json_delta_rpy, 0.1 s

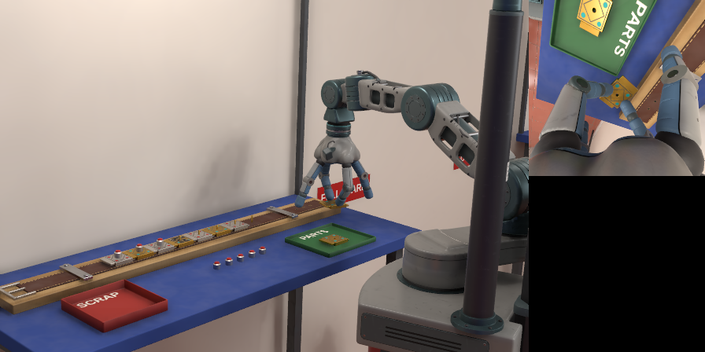R 433 -357 71, 1 0 -100, 81 -59 1, 25, tips 0 -22 155, 99 0 155, 0 22 155, -98 0 156. Base. Camera -378 1567 703, 45 -85 -27, -88 -47 2

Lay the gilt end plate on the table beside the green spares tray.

{"arm": {"position": {"x": -9.7, "y": -9.4, "z": -9.5}, "rotation": {"roll": -0.1, "pitch": 0.4, "yaw": -1.7}, "grip": 0.06}}
